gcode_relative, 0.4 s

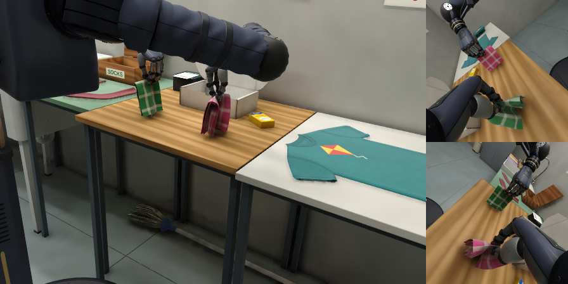R 549 -34 128, 1 0 -100, -13 99 0, 0, tips 15 35 125, 20 50 125, 8 50 126, -13 47 122, -28 49 109. L 480 231 128, 0 0 -100, -28 96 0, 0, tips 14 -39 125, 20 -52 126, 6 -52 126, -12 -47 122, -28 -49 109. Base. Camera -253 -834 445, 65 65 -39, 72 -69 6

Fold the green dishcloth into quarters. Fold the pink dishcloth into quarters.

T1 G91 G1 X7.7 Y-49.5 Z-44.5
T2 G91 G1 X-14.2 Y49.2 Z-44.7
